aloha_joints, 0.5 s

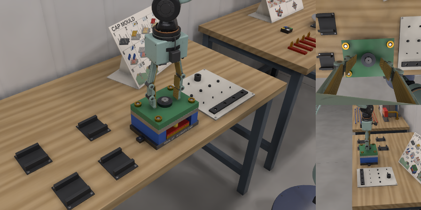R joints 49 34 101 0 45 52, 534 -571 133, 0 0 -100, -98 18 0, 90. Torso joints 56. Camera 1166 99 780, -53 -60 -60, -75 66 0
[0.848, 0.585, 1.771, 0.002, 0.783, 0.899, 0.51, 0.056]

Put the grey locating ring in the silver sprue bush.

[0.848, 0.503, 1.723, 0.001, 0.914, 0.899, 0.52, 0.056]
